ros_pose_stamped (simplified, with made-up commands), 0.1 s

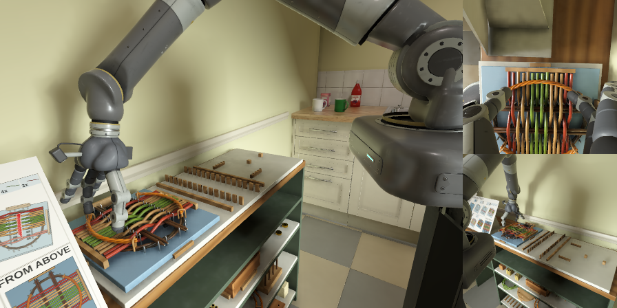R 707 97 101, 8 22 -97, 91 -42 -2, 110, tips 0 -68 176, 30 121 160, 0 65 178, -30 124 157. Base. Camera 309 518 390, 20 -93 -31, -98 -20 -4
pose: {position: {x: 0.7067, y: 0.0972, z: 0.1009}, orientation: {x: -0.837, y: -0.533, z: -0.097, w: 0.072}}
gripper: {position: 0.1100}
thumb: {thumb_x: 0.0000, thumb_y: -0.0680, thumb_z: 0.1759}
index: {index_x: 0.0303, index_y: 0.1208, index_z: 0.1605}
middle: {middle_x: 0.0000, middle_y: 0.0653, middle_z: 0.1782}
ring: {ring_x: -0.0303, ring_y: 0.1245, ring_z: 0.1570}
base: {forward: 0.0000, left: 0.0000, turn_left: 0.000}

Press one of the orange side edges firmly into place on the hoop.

pose: {position: {x: 0.7014, y: 0.0862, z: 0.1062}, orientation: {x: -0.864, y: -0.491, z: -0.095, w: 0.059}}
gripper: {position: 0.0903}
thumb: {thumb_x: 0.0000, thumb_y: -0.0592, thumb_z: 0.1759}
index: {index_x: 0.0303, index_y: 0.1254, index_z: 0.1560}
middle: {middle_x: 0.0000, middle_y: 0.0532, middle_z: 0.1782}
ring: {ring_x: -0.0303, ring_y: 0.1245, ring_z: 0.1569}
